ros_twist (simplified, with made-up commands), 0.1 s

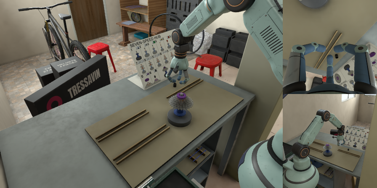R 553 -111 947, 0 1 -100, 100 -2 0, 24, tips 0 -20 133, 17 10 132, -17 10 132. Base. Camera -4 570 1490, 65 -50 -58, -63 -77 -4

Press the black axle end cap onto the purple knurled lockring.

twist: {linear: {x: 0.121, y: -0.113, z: -0.064}, angular: {x: 0.00, y: 0.00, z: 0.72}}
gripper: {position: 0.024}
thumb: {thumb_x: 0.000, thumb_y: 0.000, thumb_z: 0.000}
index: {index_x: 0.000, index_y: 0.000, index_z: 0.000}
middle: {middle_x: 0.000, middle_y: 0.000, middle_z: 0.000}
cmd_vel: {linear: {x: 0.000, y: 0.000}, angular: {z: 0.00}}
